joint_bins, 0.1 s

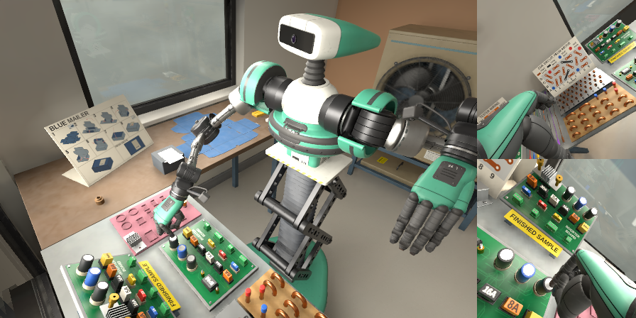R joints 40 36 -50 102 23 -73 49, 531 -131 67, 0 0 -100, 100 1 0, 0, tips 21 44 80, 18 47 124, 6 44 74, -10 40 66, -22 39 60. L joints 112 116 -69 130 99 -88 16, 297 419 394, 0 -1 -100, -100 0 0, 96, tips 15 12 123, 21 -106 124, 4 -106 125, -13 -107 122, -28 -104 102. Torso joints 310. Base. Camera 775 449 783, -56 -60 -57, -73 69 0

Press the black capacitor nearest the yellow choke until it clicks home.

125 129 127 127 126 132 129 0 128 128 128 128 128 128 128 128 128 128 128 128 128 128 128 128 127 128 128 128 128 129 255 128 128 128 128 128 128 128 128 128 128 128 128 128 128 128 128 128 128 128
